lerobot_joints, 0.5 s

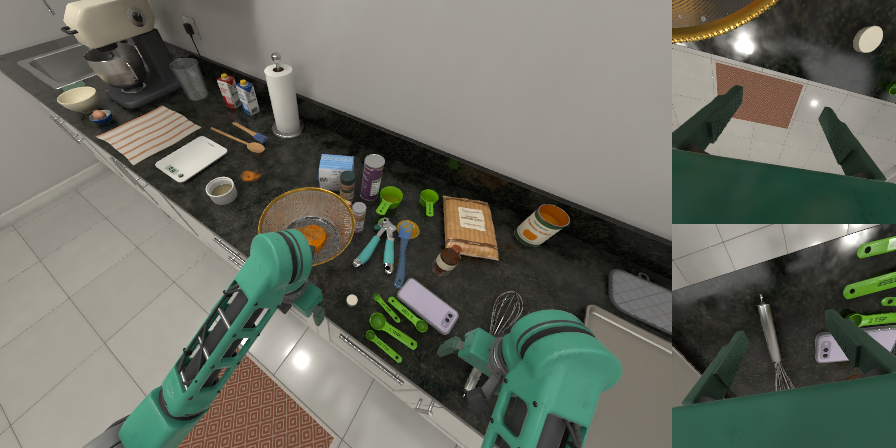R joints -10 -12 56 74 106 164 116, 450 -157 63, 0 0 -100, 0 100 0, 104. L joints -5 -42 69 92 106 164 111, 346 207 63, 0 0 -100, 0 -100 0, 104. Torso joints 416. Base. Head 35 55. Camera 258 42 638, 46 33 -82, 58 -81 0
{"right_j1.pos": -9.9, "right_j2.pos": -12.0, "right_j3.pos": 56.4, "right_j4.pos": 73.6, "right_j5.pos": 105.8, "right_j6.pos": 163.9, "right_j7.pos": 115.7, "right_grip.pos": 100, "left_j1.pos": -4.7, "left_j2.pos": -42.4, "left_j3.pos": 68.9, "left_j4.pos": 91.5, "left_j5.pos": 105.8, "left_j6.pos": 163.9, "left_j7.pos": 110.6, "left_grip.pos": 100, "t1.pos": 416.2, "forward.pos": 0.0, "left.pos": 0.0, "turn_left.pos": 0.0, "pan.pos": 35.5, "tilt.pos": 55.3}

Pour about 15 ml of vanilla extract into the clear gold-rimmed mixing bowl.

{"right_j1.pos": -10.8, "right_j2.pos": -11.5, "right_j3.pos": 56.2, "right_j4.pos": 73.7, "right_j5.pos": 102.2, "right_j6.pos": 159.7, "right_j7.pos": 114.7, "right_grip.pos": 100, "left_j1.pos": -6.3, "left_j2.pos": -39.0, "left_j3.pos": 68.2, "left_j4.pos": 88.9, "left_j5.pos": 105.2, "left_j6.pos": 164.5, "left_j7.pos": 112.4, "left_grip.pos": 62, "t1.pos": 416.2, "forward.pos": 0.0, "left.pos": 0.0, "turn_left.pos": 0.0, "pan.pos": 35.5, "tilt.pos": 55.3}
